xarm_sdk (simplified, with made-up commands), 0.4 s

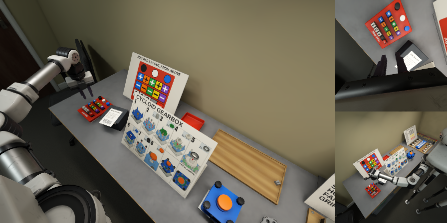R 538 544 184, 2 3 -100, 95 -31 1, 25. Base. Camera 336 -153 727, 53 42 -74, 64 -77 2
arm.set_servo_cartesian([537.6, 543.8, 184.5, 179.6, -1.7, 72.0])
arm.set_gripper_position(196)
base.move(0.0, 0.0, 0.0)

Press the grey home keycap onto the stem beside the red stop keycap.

arm.set_servo_cartesian([561.5, 467.9, 253.0, 179.7, -3.8, 50.1])
base.move(0.0, -0.2, 0.0)
